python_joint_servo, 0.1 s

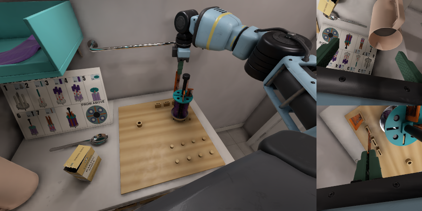R joints 121 33 -96 53 96 -94 -47, 642 -332 246, 1 0 -100, -92 39 -1, 3. L joints 87 73 -20 137 -84 114 -123, 356 348 361, 43 1 -90, 0 100 0, 110. Torso joints 445. Base. Camera 167 -30 561, 65 -26 -71, -37 -93 0
right.servo_j([2.119, 0.580, -1.667, 0.932, 1.683, -1.640, -0.824])
right.gripper.move(0.003)
left.servo_j([1.516, 1.274, -0.357, 2.399, -1.467, 1.982, -2.142])
left.gripper.move(0.110)
torso.move(0.445)
base.move(0.000, 0.000, 0.000)

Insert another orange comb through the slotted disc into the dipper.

right.servo_j([2.162, 0.580, -1.695, 0.954, 1.714, -1.657, -0.455])
right.gripper.move(0.000)
left.servo_j([1.512, 1.277, -0.357, 2.400, -1.468, 1.979, -2.144])
